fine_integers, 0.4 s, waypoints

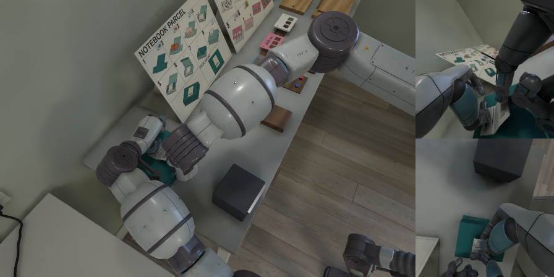R 867 25 67, 76 -36 -55, -48 25 -84, 0, tips 21 47 153, 25 64 155, 9 54 86. L 944 -26 48, 9 -44 -89, -18 88 -45, 7, tips 24 -40 133, 26 -79 135, 9 -54 92. Base. Camera 575 375 836, 24 -49 -84, -89 -45 1
86700,2513,6685,-12520,20296,-10905,0,2107,4744,15310,2502,6436,15494,872,5411,8646,94391,-2555,4800,-2976,29976,-7128,666,2374,-3975,13264,2619,-7918,13526,863,-5445,9241,0,0,0

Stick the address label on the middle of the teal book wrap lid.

87478,2456,7227,-12522,20304,-10907,0,2125,4971,15263,2503,6279,15441,870,5412,8635,94096,-2651,3798,-3007,29951,-7351,1173,2473,-3474,13465,2612,-7933,13533,862,-5383,9199,-5,6,3
